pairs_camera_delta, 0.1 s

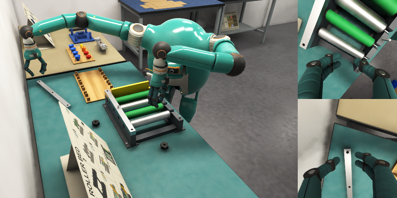R -640 -153 1419, -4 82 57, 71 -37 59, 36, tips 0 -27 145, 12 26 147, -12 26 147. L 39 10 1076, -4 83 56, 58 -43 69, 32, tips 0 25 146, 12 -24 147, -12 -24 147. Base. Camera 765, 2 -83 -56

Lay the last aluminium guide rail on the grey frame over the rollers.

R: position x=+6 y=+3 z=-5 grip=-1 thumb thumb_x=+0 thumb_y=+0 thumb_z=+0 index index_x=+0 index_y=-1 index_z=+0 middle middle_x=+0 middle_y=+0 middle_z=+0 | L: position x=+0 y=+0 z=+0 grip=+1 thumb thumb_x=+0 thumb_y=+0 thumb_z=+0 index index_x=+0 index_y=+0 index_z=+0 middle middle_x=+0 middle_y=+0 middle_z=+0 | base forward=+0 left=+0 turn_left=+0.0
